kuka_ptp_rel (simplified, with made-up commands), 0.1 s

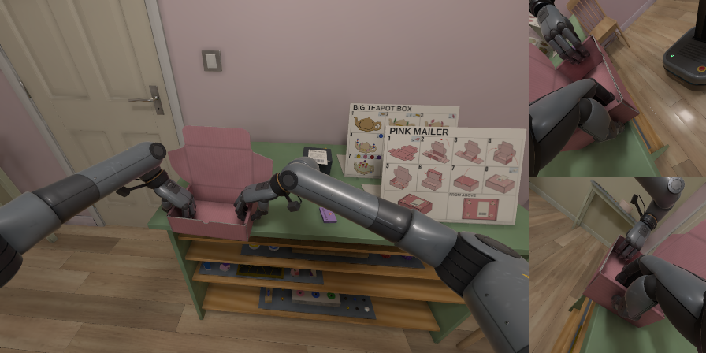R joints 58 41 -53 92 89 -53 -27, 606 26 852, 6 18 -98, 21 96 18, 12, tips 16 40 119, 25 67 123, 6 68 123, -15 69 122. L joints 66 54 -60 68 109 -80 -75, 635 255 819, 3 16 -99, 12 98 16, 4, tips 12 -35 122, 24 -55 123, 6 -57 122, -13 -57 120. Torso joints 549. Base. Camera 134 -3 1322, 82 -2 -56, -3 -100 0

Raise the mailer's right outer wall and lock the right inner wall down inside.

R: PTP_REL {A1 1.25, A2 -0.92, A3 -0.75, A4 -0.91, A5 -0.64, A6 -1.10, A7 0.90}
R: GRIP(0.3)
R: SET_thumb({thumb_x -1.5, thumb_y -5.8, thumb_z 1.6})
R: SET_index({index_x 0.5, index_y 4.9, index_z 1.0})
R: SET_middle({middle_x 0.0, middle_y 2.9, middle_z 0.5})
R: SET_ring({ring_x 0.0, ring_y 2.8, ring_z 0.5})
L: PTP_REL {A1 -0.02, A2 0.05, A3 0.01, A4 0.05, A5 0.01, A6 0.01, A7 0.00}
L: GRIP(0.0)
SET_base({forward -0.1, left 0.0, turn_left -0.05})
